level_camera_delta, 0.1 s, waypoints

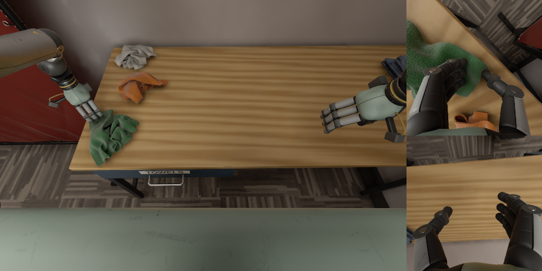R 403 427 286, -1 98 19, -100 -1 -1, 86, tips 0 -53 145, 23 51 146, 0 51 147, -23 51 147. L -463 624 456, 13 98 -17, -60 22 77, 29, tips 0 25 145, 23 -21 147, 0 -23 147, -23 -23 147. Base. Head 0 60. Camera 1427, 0 87 49, 100 0 0

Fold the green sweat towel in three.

R500500500500500500499t500500500i500500500m500501500r500500500 L501502499500500500489t500495500i500506500m500507500r500506500 B500500500 E499499
